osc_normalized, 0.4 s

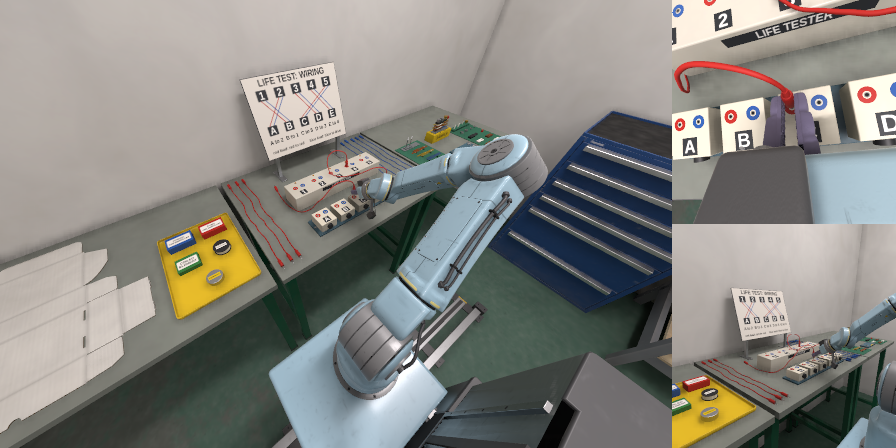R 506 -329 931, 80 0 -60, 0 -100 -1, 11. Base. Camera 4 138 1498, 54 -40 -74, -60 -80 0

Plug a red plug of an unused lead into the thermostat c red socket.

[0.004, 0.004, -0.064, 0.000, 0.000, 0.000, 1.00, 0.000, 0.000, 0.000]
